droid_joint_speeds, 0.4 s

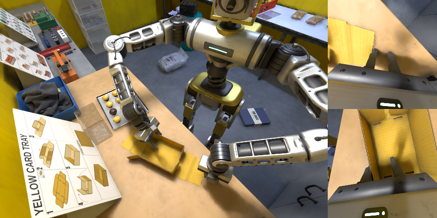R joints 87 35 -114 92 -65 44 -57, 439 -61 18, -8 50 -86, 99 15 0, 44. L joints 96 40 -121 101 -93 65 70, 432 202 13, 0 5 -100, -16 99 5, 29. Torso joints 490. Base. Camera 669 180 689, -47 -40 -79, -60 80 -4

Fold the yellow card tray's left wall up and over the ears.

[0.00, 0.00, 0.00, 0.00, 0.00, 0.00, -0.01, 0.60, 0.00, -0.07, 0.03, -0.02, 0.03, 0.04, 0.04, 0.73, 0.000, 0.000, 0.000, 0.000]
